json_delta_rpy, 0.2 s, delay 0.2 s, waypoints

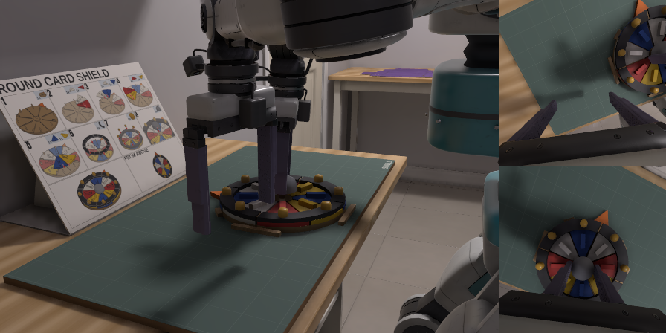R 390 63 62, 5 1 -100, 27 -96 0, 53. L 360 308 104, 0 0 -100, -25 -97 0, 128. Base. Camera 66 874 359, 42 -86 -29, -90 -43 -2

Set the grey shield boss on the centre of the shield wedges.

{"right": {"position": {"x": 0.1, "y": 0.1, "z": -4.3}, "rotation": {"roll": 0.0, "pitch": -0.2, "yaw": 0.0}, "grip": 0.40}, "left": {"position": {"x": -0.1, "y": 0.0, "z": 0.9}}}
